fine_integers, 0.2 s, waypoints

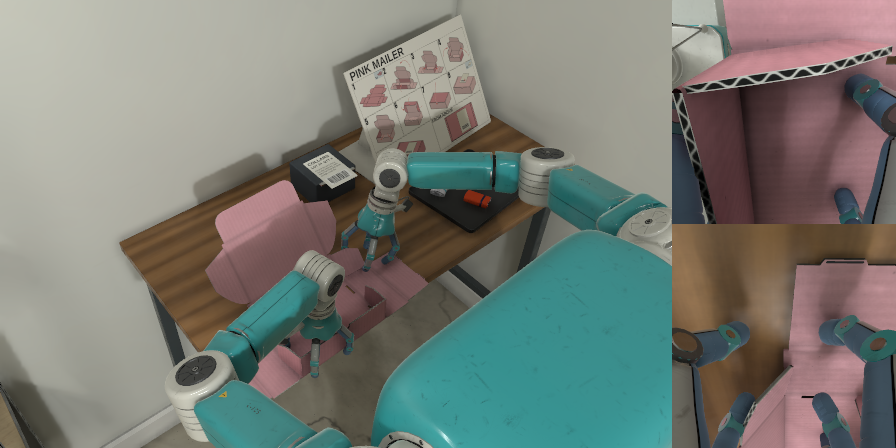R 539 -183 830, 0 27 -96, -71 68 19, 66, tips 0 -39 123, 40 0 124, 0 40 123, -40 0 123. L 432 38 811, 4 1 -100, 71 71 3, 101, tips 0 60 123, 55 0 124, 0 -55 123, -67 0 122. Base. Camera -144 467 1841, 55 -46 -70, -64 -77 -1
53915,-18261,83011,-11613,27769,3798,6584,0,-3935,12302,4000,0,12368,0,3989,12301,-3988,0,12313,43202,3836,81145,11890,28765,346,10096,0,5963,12286,5484,0,12360,0,-5473,12346,-6675,0,12191,0,0,0

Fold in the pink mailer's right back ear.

51465,-18131,83580,-11624,27785,3815,6627,0,-3925,12304,4008,0,12361,0,3957,12297,-3995,0,12307,43096,4093,80043,12095,29063,36,9880,0,5744,12381,5501,0,12361,0,-5450,12348,-6075,0,12376,7,0,1
